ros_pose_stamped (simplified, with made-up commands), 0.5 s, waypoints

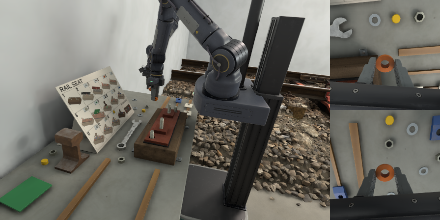R 458 -143 130, 1 0 -100, 100 8 1, 35. L 396 -8 122, 0 -1 -100, -17 -99 0, 35. Base. Camera 139 984 514, 17 -89 -42, -97 -22 8
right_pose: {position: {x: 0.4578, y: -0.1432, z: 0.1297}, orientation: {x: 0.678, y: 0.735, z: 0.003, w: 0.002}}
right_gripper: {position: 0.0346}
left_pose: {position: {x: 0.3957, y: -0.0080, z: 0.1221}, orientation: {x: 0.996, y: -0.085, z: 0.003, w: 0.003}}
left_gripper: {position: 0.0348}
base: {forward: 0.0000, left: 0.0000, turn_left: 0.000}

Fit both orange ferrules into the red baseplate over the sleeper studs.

right_pose: {position: {x: 0.3433, y: -0.0231, z: 0.1793}, orientation: {x: 0.424, y: 0.906, z: 0.001, w: 0.004}}
right_gripper: {position: 0.0005}
left_pose: {position: {x: 0.3532, y: 0.1594, z: 0.1660}, orientation: {x: 0.996, y: -0.085, z: 0.001, w: 0.000}}
left_gripper: {position: 0.0000}
base: {forward: 0.0000, left: -0.0001, turn_left: 0.000}
